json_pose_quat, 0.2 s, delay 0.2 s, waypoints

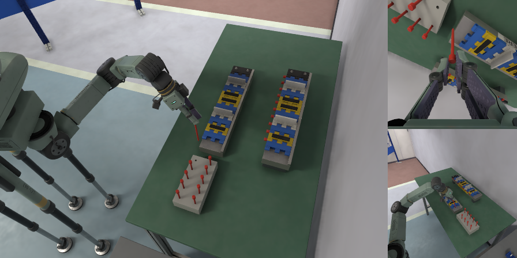R 778 48 206, 49 -17 -85, -9 96 -25, 11. Base. Camera 874 -586 1035, -9 58 -81, 100 3 -9
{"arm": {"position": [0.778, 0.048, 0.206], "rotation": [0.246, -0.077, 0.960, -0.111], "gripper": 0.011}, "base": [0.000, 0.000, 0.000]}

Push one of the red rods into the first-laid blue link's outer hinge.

{"arm": {"position": [0.786, 0.151, 0.192], "rotation": [0.248, -0.368, 0.866, -0.231], "gripper": 0.007}}
